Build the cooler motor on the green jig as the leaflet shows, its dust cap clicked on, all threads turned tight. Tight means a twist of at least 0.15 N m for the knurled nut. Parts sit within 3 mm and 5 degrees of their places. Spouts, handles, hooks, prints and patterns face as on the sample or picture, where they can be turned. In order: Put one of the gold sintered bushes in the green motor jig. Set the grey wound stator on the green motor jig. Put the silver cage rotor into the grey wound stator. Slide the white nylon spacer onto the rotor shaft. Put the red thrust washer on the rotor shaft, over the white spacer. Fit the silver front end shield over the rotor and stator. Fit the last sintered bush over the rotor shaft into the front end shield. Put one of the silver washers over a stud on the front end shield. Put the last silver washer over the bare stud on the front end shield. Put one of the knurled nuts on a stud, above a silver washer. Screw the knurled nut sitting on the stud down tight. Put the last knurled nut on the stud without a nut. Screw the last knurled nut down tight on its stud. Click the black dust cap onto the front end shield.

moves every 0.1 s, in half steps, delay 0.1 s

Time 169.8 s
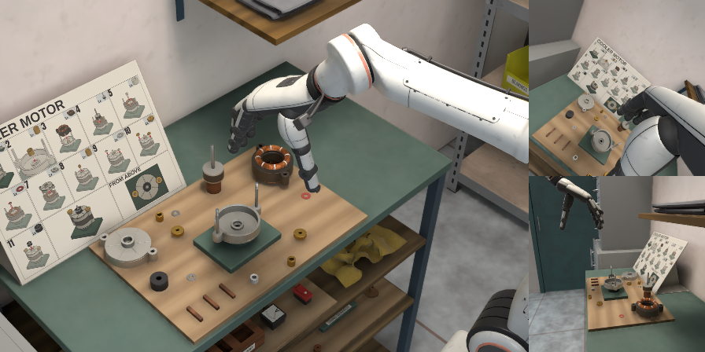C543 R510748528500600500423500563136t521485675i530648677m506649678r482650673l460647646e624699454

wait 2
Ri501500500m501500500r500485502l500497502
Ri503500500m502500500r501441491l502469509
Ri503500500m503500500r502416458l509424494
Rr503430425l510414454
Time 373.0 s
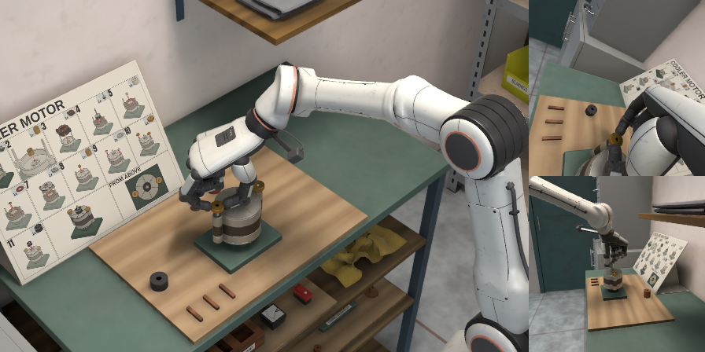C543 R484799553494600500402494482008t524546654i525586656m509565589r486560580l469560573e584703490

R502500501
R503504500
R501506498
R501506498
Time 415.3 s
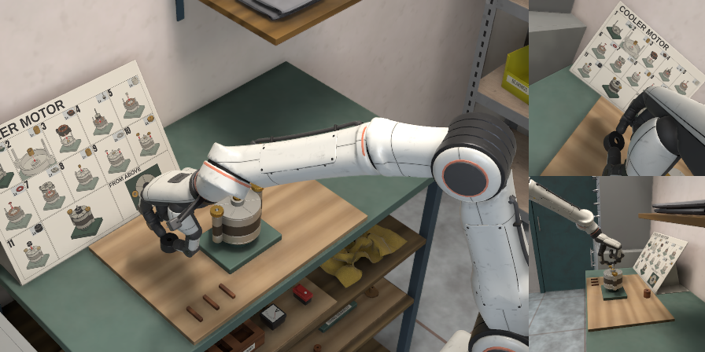C543 R464804538498600501427498569015t524541654i525590656m509564589r486560580l469559573e578702478

R566436549498496499500
R566444549500496497500
R566454549500496497500
R570462553498496499500
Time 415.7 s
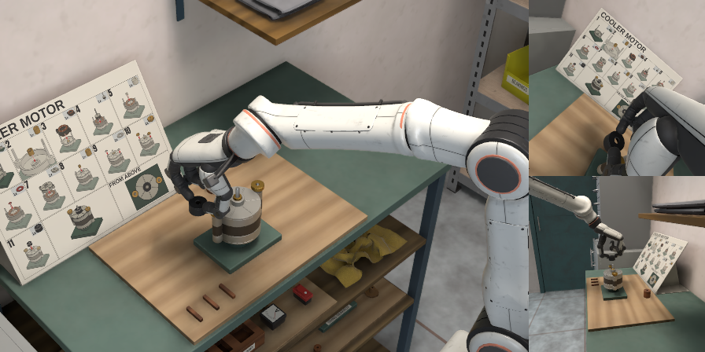C543 R478791549498600502425497566015t524541654i525590656m509564589r486560580l469559573e590698476

R569470552500496500500
R559480542501496498500
R544490532
R531502522
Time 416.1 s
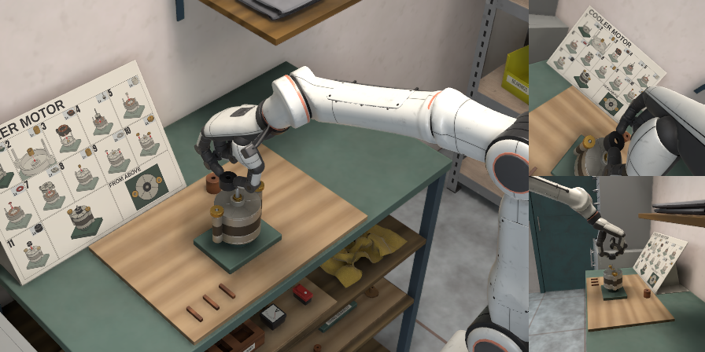C543 R491785559498600501423497564015t524541654i525590656m509564589r486560580l469559573e596697474

R522508515
R512508507500498500500
hold
R502502501
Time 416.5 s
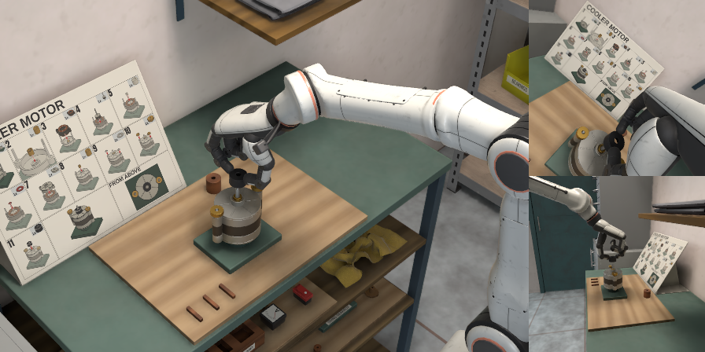C543 R495787562498600501422498563015t524541654i525590656m509564589r486560580l469559573e597697474

hold
hold
hold
R500510497501500498500
R498524496504500498500t502511496i501491497r499501499
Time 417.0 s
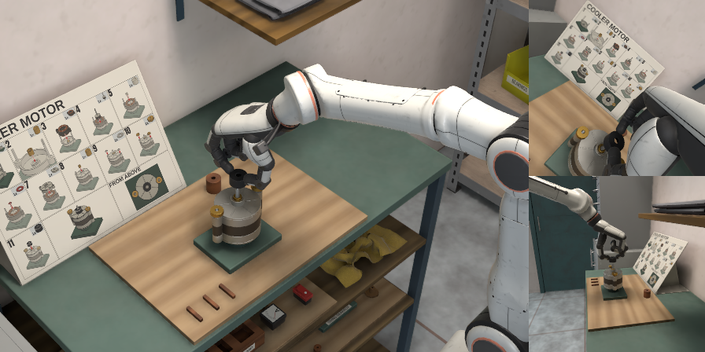C543 R495787562498600501422498563015t524541654i525590656m509564589r486560580l469559573e597697475

R498528496
R501522498
R501516498
R500512500
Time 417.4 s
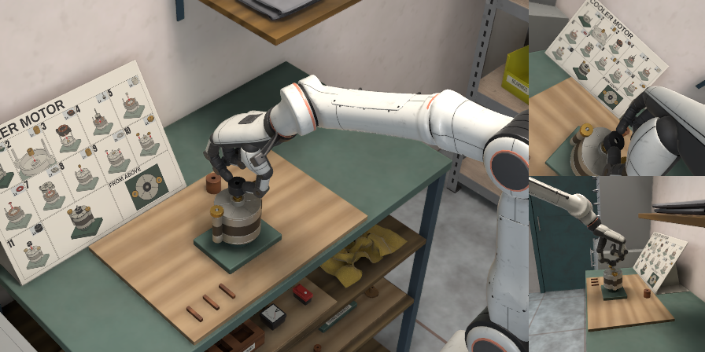C543 R494793562499600503422498563014t524541654i525590657m509564589r485561580l469559573e596698475

R502506501
R504502501
R504500498
hold
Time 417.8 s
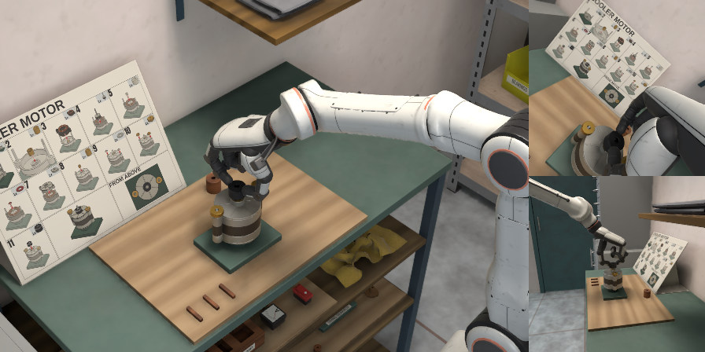C543 R494795562499600503422497563014t524541654i525590657m509564589r485561580l469559573e595698476

hold
R498500499
hold
R502500501
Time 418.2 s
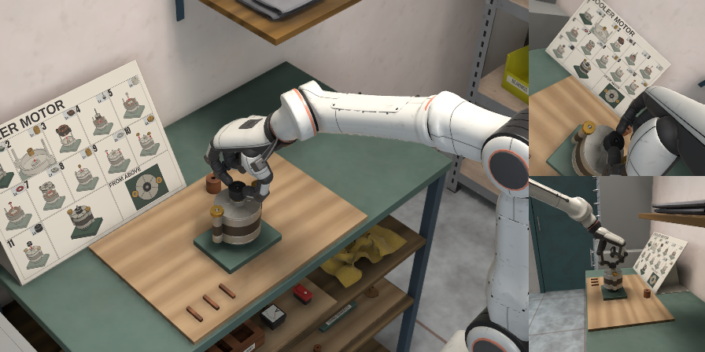C543 R494795561499600503422497563014t524541654i525590657m509564589r485561580l469559573e595698476

R504504501
R503508500
R501510498
R501510498
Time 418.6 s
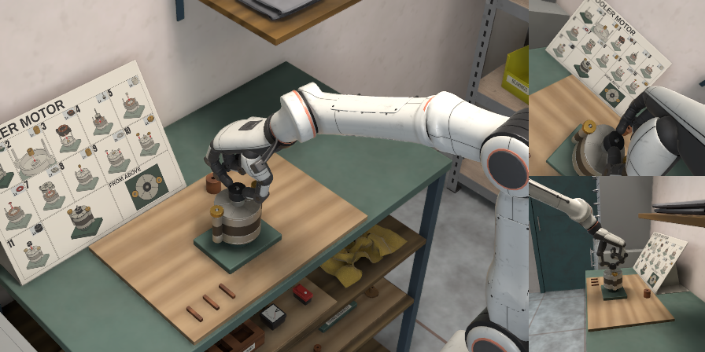C543 R494796562499600503422497563014t524541654i525590657m509564589r485561580l469559573e595698476

R501510498
R503510500
R503508500
R501506498
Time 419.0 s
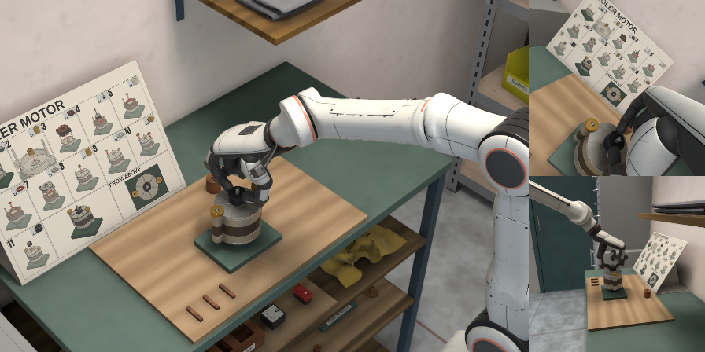C543 R494799562499600503422497563014t524541654i525590657m509564589r485561580l469559573e594698477

hold
hold
hold
R503506500t503516493i503485493
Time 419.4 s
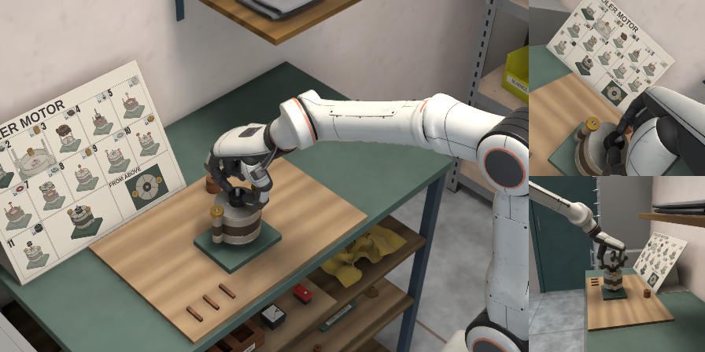C543 R494800562499600503422497563014t524541654i525590657m509564589r485561580l469559573e594698477

R503512500t503520491i503482491
R501516498t504522491i504480491
R501522498
R501528498
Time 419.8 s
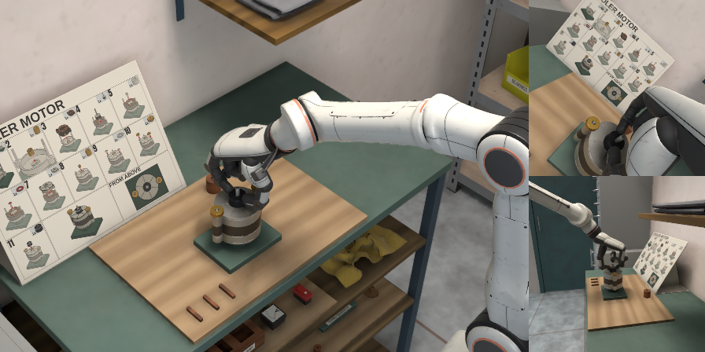C543 R494800562499600503422497563014t524541654i525590656m509564589r485561580l469559573e594698477

R500532497t502521492i503479490
R501536496
R502538497
R502538497
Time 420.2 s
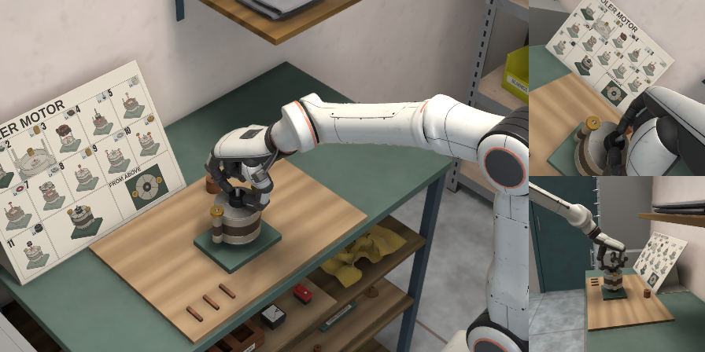C543 R494801562498600504422496563015t523540653i525589655m509564589r485561580l469559573e594698478

R502540497
hold
hold
R502542497
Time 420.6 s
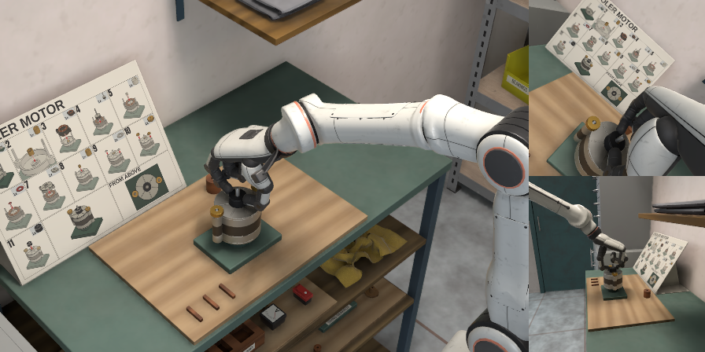C543 R494801562498600504422496563015t523540652i525589654m509564589r485561580l469559573e594698478

R502546497
Ri503481493l500500499
hold
hold
R504528495
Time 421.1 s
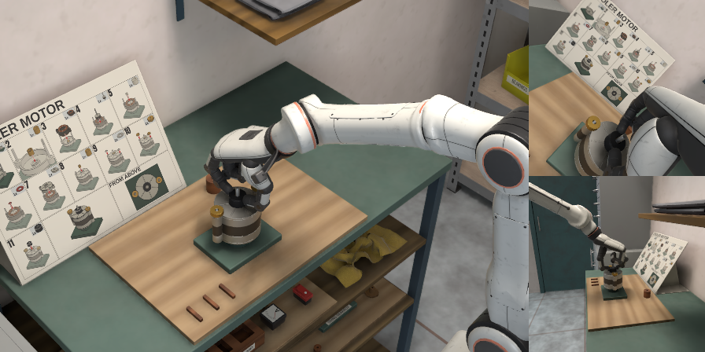C543 R494801562498600504422496563016t523539652i525588653m509564589r485561579l468559572e593698478

R504514495
R504506495
R502500497
R502496497
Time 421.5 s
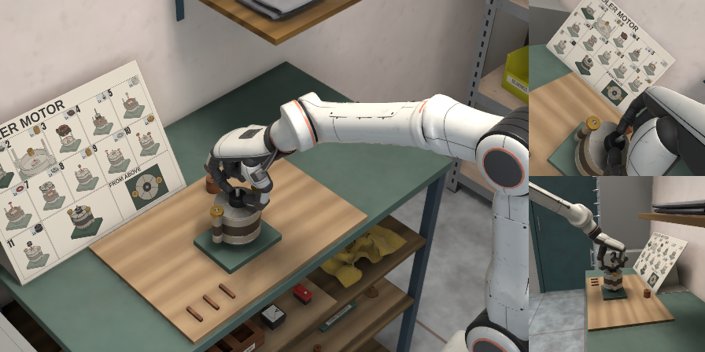C543 R494801562499600503422497563015t523541654i525589655m509564589r485561579l468559572e594698477

R502494497
Ri504479490
R501496498
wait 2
R501500498499500502500t502511496i502489495
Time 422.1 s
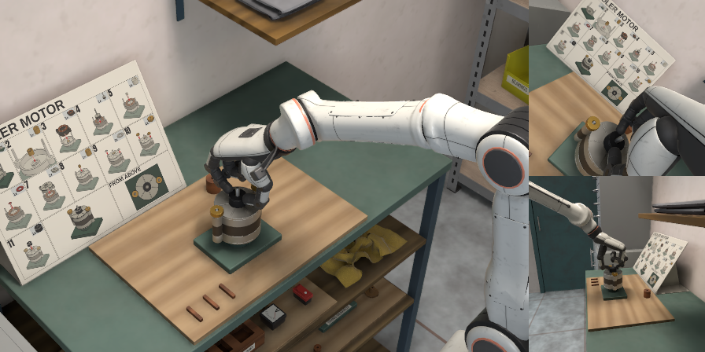C543 R494800562499600503422497563014t523541655i525589656m509564589r485561579l468559572e594698477

R500502500496500502500t500500499i500499500
R500498500t500499500i500501500
R503494500t500498500i500502500
R503486500t500498500i500502500
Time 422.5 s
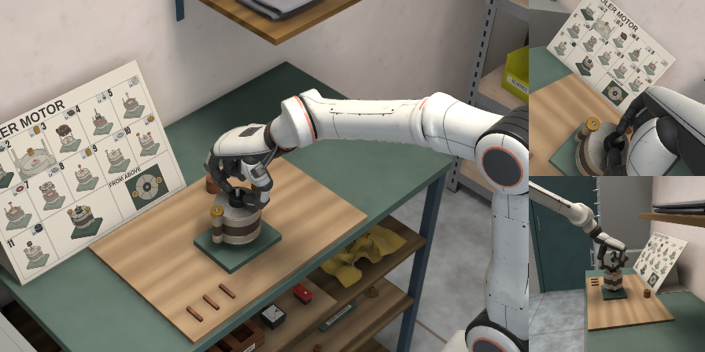C543 R494800562498600501422498563016t522539655i525591657m509564589r485561579l468559572e594698478

R502480501t500498500i500502500
R500486500t500497500i499505500m500499506r500498505l501498505
Rt501498500m500499508l501498504
Rm500500508r500498510l501498508
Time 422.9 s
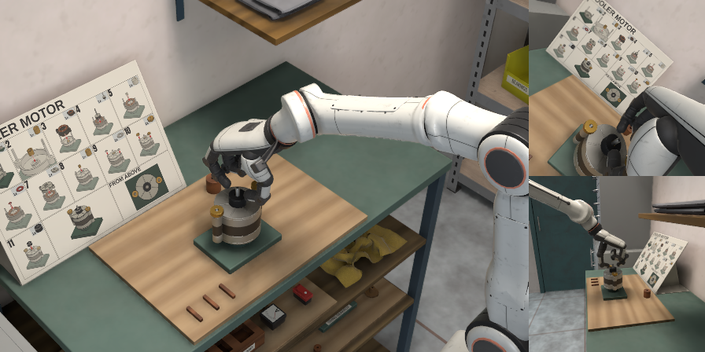C543 R494797562498600501422498563021t522537655i524595657m509563593r485560582l469558574e594698477

R503498500m500500508r500498507l501499504
Rt501506500i500497500m500499509r500498509l501499508
Rt501512500i501491500
Rt501512500i501488500
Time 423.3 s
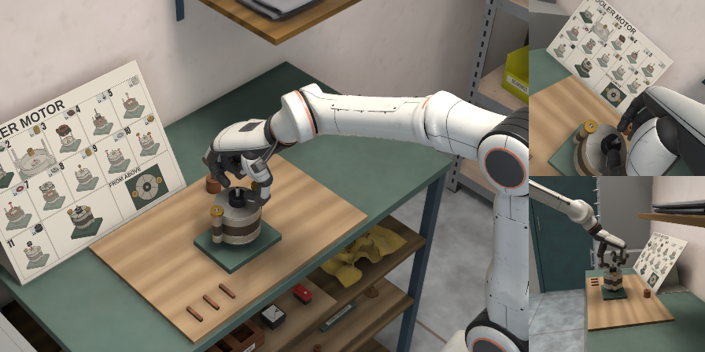C543 R494797562498600501422498563018t524539655i524595657m509562604r486557592l469556583e594698477

Ri501493500
Rt500504500i501494500
Rt500496498i501496498m500500499r500500499l501500499
Rt500495500i500498500m500501500l501500500
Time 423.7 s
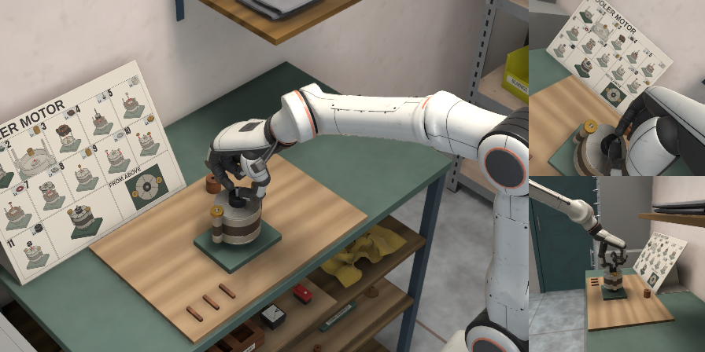C543 R494797562498600501422498563003t524549655i525586657m509562606r486557594l469556585e594698477

Rt500501500i500499500
Rt500505499i500496499m500500499r500501499l500500499
Rt500503500i500499500m500500501r500501500l500500501
Rt500503499i500497499m500499500l501500500
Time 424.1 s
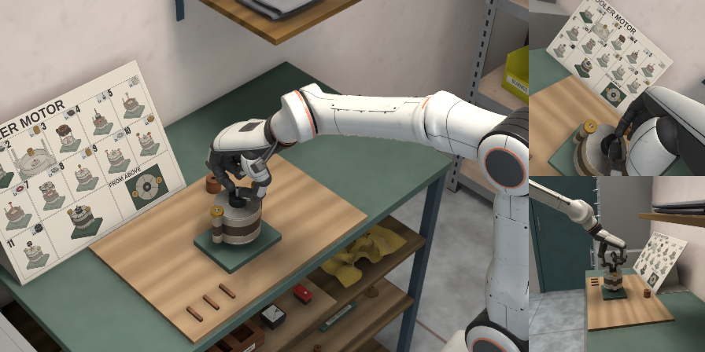C543 R494797562498600501422498563001t524550654i526582656m509562605r486557593l470556584e594698477

Rt500501501i500502501m500500501r500500501l500500501
Ri500501500
R501500498t500500501
R501502498
R501506498
R503512500
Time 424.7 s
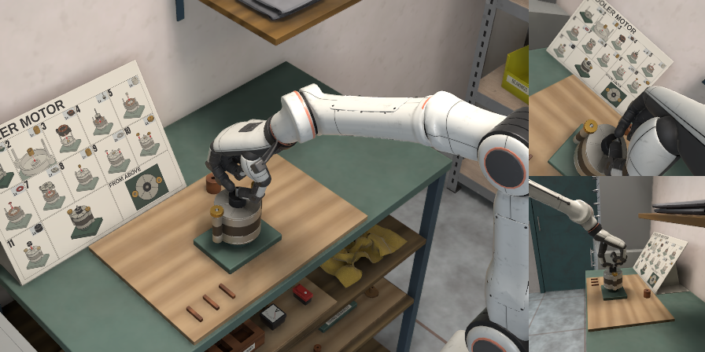C543 R494797562498600501422498563000t524551655i526583656m509562605r486557594l469556585e594698477

R503516500
R503524500
R503534500
R503542500i499501501
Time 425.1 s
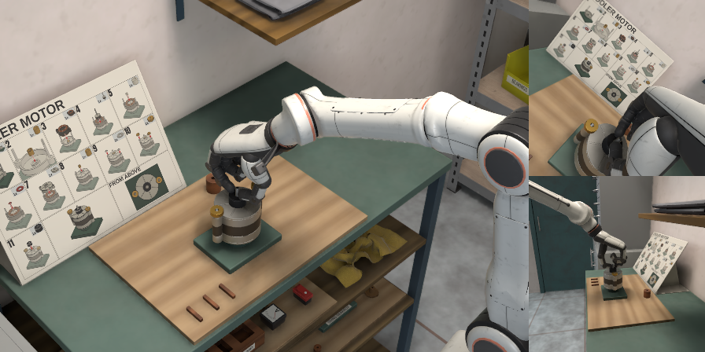C543 R494798562498600501422497563001t524550654i526583655m509562605r486557594l469556585e594698477

R503550500t500504500i500498500m500500498r500500498l501500498
R504556498t501509498i501493498m500499495r500500496l501501496
R504558498t502514496i502489496r500500496
R502558497m500500495r500500496l501501496
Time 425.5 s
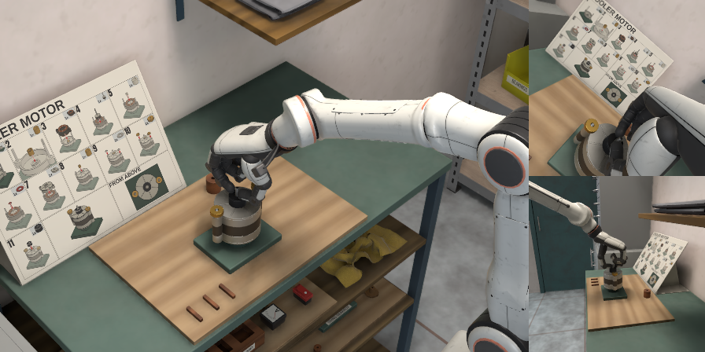C543 R494799562497600502423496563000t524551650i526581652m509562603r486557592l470556583e594698478

Rt502511499i501493499m500500495r500500496l501501497
Rt502511500r500501496l501501497
Rm500500496r500501496l500501497
Rm500500496r500501496l500501497
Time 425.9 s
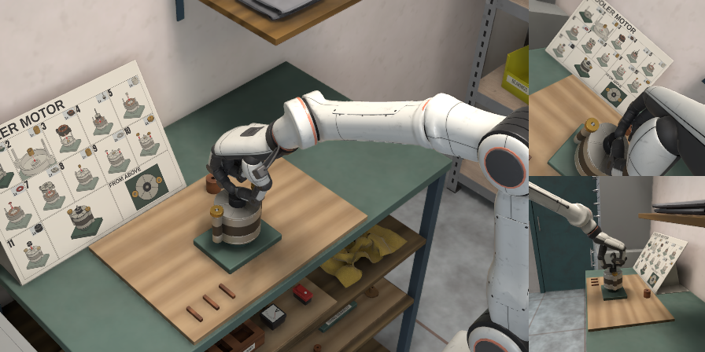C543 R494800562496600502423496563000t524553649i527578651m509561597r486557587l470557579e594698478

R502554497t502510500i501494500m500500496r500501496l500501497
R502542497t502507502i500496502m500500496r500501496l500501497
R501526498t502506502i500498502m500501497l500501497
R501512498t501504503i499499503r499501497
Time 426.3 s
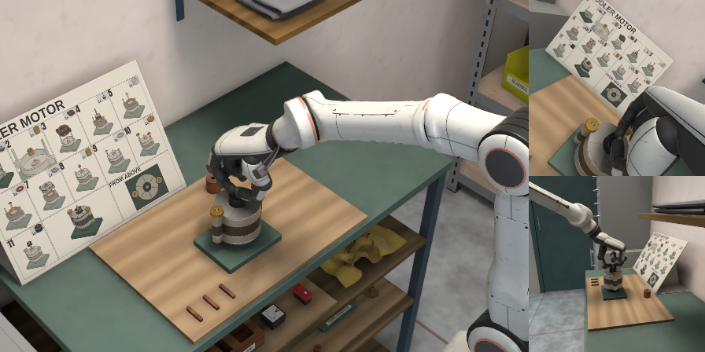C543 R494799562496600502422496563000t524553649i527578651m509561592r486559582l469559575e594698478

R503500500t501502502i499501502m500502498r499502498
R503492500t501500502i499502502
R500488500t501499501i500502501m500501501r500501501l501499501
Rt500500501i500500501m500500503r500500503l501499502
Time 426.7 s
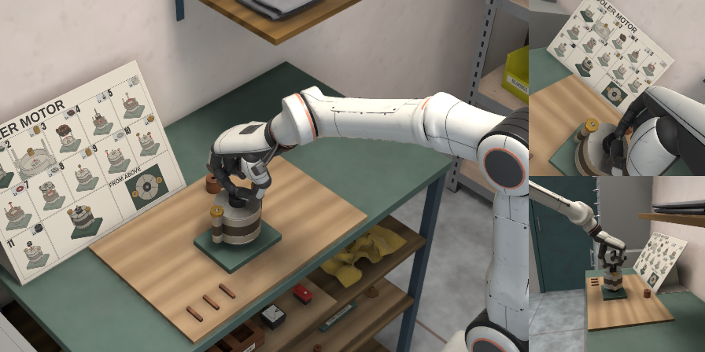C543 R494798562498600501422498563000t524553653i526580654m509563589r486560580l469560573e594698477

Ri500500501m500499505r500499504l501498504
Rt500495501i499505502m499499509r500498507l501498506
R503498500t500494501i499505501l501496507
Rt500497501i499502501
